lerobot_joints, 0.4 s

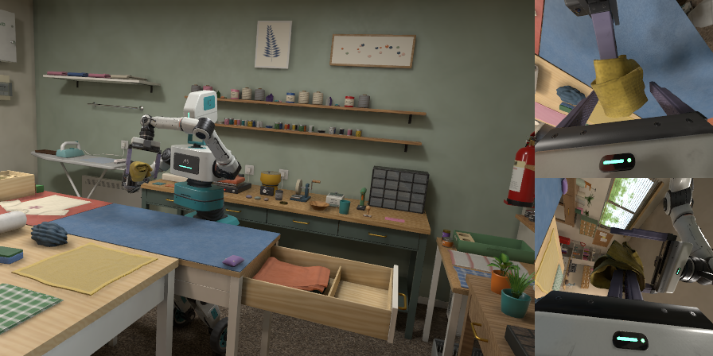R joints 29 44 -39 126 147 -11 173, 440 0 407, 36 86 36, -30 -26 92, 5. L joints 134 8 -102 87 115 -95 -42, 445 31 387, 27 20 -94, -89 43 -16, 118. Torso joints 300. Base. Camera 1522 1558 724, -80 -58 -17, -60 80 8
{"right_j1.pos": 28.6, "right_j2.pos": 44.3, "right_j3.pos": -38.7, "right_j4.pos": 126.0, "right_j5.pos": 147.1, "right_j6.pos": -10.6, "right_j7.pos": 173.5, "right_grip.pos": 4, "left_j1.pos": 134.0, "left_j2.pos": 7.7, "left_j3.pos": -102.3, "left_j4.pos": 86.7, "left_j5.pos": 115.1, "left_j6.pos": -95.3, "left_j7.pos": -41.6, "left_grip.pos": 93, "t1.pos": 300.4, "forward.pos": 0.0, "left.pos": 0.0, "turn_left.pos": 0.0}

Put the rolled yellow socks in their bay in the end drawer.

{"right_j1.pos": 28.6, "right_j2.pos": 44.2, "right_j3.pos": -38.7, "right_j4.pos": 126.0, "right_j5.pos": 147.1, "right_j6.pos": -10.6, "right_j7.pos": 173.5, "right_grip.pos": 5, "left_j1.pos": 133.9, "left_j2.pos": 8.0, "left_j3.pos": -102.4, "left_j4.pos": 85.9, "left_j5.pos": 114.8, "left_j6.pos": -95.7, "left_j7.pos": -42.6, "left_grip.pos": 93, "t1.pos": 300.4, "forward.pos": 0.0, "left.pos": 0.0, "turn_left.pos": 0.0}
